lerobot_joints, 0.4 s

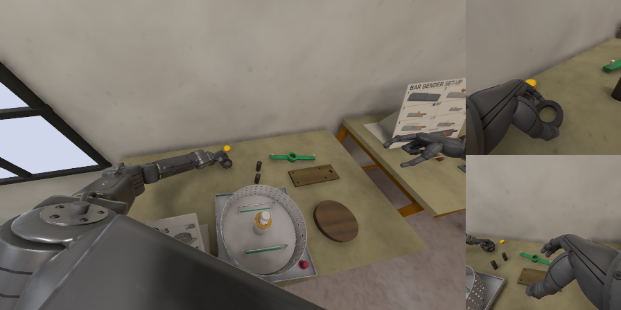R joints 72 61 -68 66 127 -68 -14, 576 -329 356, -25 59 -77, 92 38 0, 63, tips 13 2 104, 20 77 106, 5 77 105, -8 34 56, -18 33 50. L joints 33 43 -64 71 35 -17 72, 575 235 33, 15 -51 -85, -96 -28 0, 34, tips 12 -6 105, 13 -69 105, 5 -37 58, -8 -33 52, -18 -33 47. Torso joints 860. Base. Head 21 52. Camera 126 27 723, 58 22 -78, 36 -93 0
{"right_j1.pos": 72.4, "right_j2.pos": 61.2, "right_j3.pos": -67.9, "right_j4.pos": 66.4, "right_j5.pos": 126.8, "right_j6.pos": -68.2, "right_j7.pos": -13.8, "right_grip.pos": 78, "right_thumb_x.pos": 12.5, "right_thumb_y.pos": 1.5, "right_thumb_z.pos": 104.4, "right_index_x.pos": 19.9, "right_index_y.pos": 76.6, "right_index_z.pos": 105.7, "right_middle_x.pos": 5.1, "right_middle_y.pos": 77.4, "right_middle_z.pos": 105.2, "right_ring_x.pos": -8.1, "right_ring_y.pos": 33.7, "right_ring_z.pos": 55.7, "right_little_x.pos": -18.3, "right_little_y.pos": 32.6, "right_little_z.pos": 49.6, "left_j1.pos": 33.3, "left_j2.pos": 42.9, "left_j3.pos": -63.9, "left_j4.pos": 71.3, "left_j5.pos": 35.1, "left_j6.pos": -17.2, "left_j7.pos": 72.1, "left_grip.pos": 42, "left_thumb_x.pos": 12.5, "left_thumb_y.pos": -6.4, "left_thumb_z.pos": 104.8, "left_index_x.pos": 12.9, "left_index_y.pos": -68.7, "left_index_z.pos": 105.4, "left_middle_x.pos": 5.0, "left_middle_y.pos": -36.8, "left_middle_z.pos": 58.2, "left_ring_x.pos": -8.0, "left_ring_y.pos": -33.4, "left_ring_z.pos": 52.4, "left_little_x.pos": -17.8, "left_little_y.pos": -33.2, "left_little_z.pos": 47.3, "t1.pos": 859.7, "forward.pos": 0.0, "left.pos": 0.0, "turn_left.pos": 0.0, "pan.pos": 21.0, "tilt.pos": 51.5}

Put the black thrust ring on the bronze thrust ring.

{"right_j1.pos": 72.3, "right_j2.pos": 61.2, "right_j3.pos": -67.9, "right_j4.pos": 66.4, "right_j5.pos": 126.8, "right_j6.pos": -68.1, "right_j7.pos": -13.9, "right_grip.pos": 78, "right_thumb_x.pos": 12.6, "right_thumb_y.pos": 1.6, "right_thumb_z.pos": 104.4, "right_index_x.pos": 19.9, "right_index_y.pos": 76.8, "right_index_z.pos": 105.7, "right_middle_x.pos": 5.1, "right_middle_y.pos": 77.6, "right_middle_z.pos": 105.2, "right_ring_x.pos": -8.2, "right_ring_y.pos": 33.5, "right_ring_z.pos": 55.6, "right_little_x.pos": -18.1, "right_little_y.pos": 32.8, "right_little_z.pos": 49.4, "left_j1.pos": 36.3, "left_j2.pos": 52.8, "left_j3.pos": -67.5, "left_j4.pos": 91.4, "left_j5.pos": 41.3, "left_j6.pos": -23.1, "left_j7.pos": 67.3, "left_grip.pos": 24, "left_thumb_x.pos": 14.4, "left_thumb_y.pos": -22.4, "left_thumb_z.pos": 102.8, "left_index_x.pos": 14.0, "left_index_y.pos": -54.2, "left_index_z.pos": 103.5, "left_middle_x.pos": 5.0, "left_middle_y.pos": -36.8, "left_middle_z.pos": 55.1, "left_ring_x.pos": -7.9, "left_ring_y.pos": -33.4, "left_ring_z.pos": 49.6, "left_little_x.pos": -16.9, "left_little_y.pos": -34.2, "left_little_z.pos": 44.5, "t1.pos": 859.9, "forward.pos": 0.2, "left.pos": -0.1, "turn_left.pos": 0.0, "pan.pos": 20.9, "tilt.pos": 51.5}
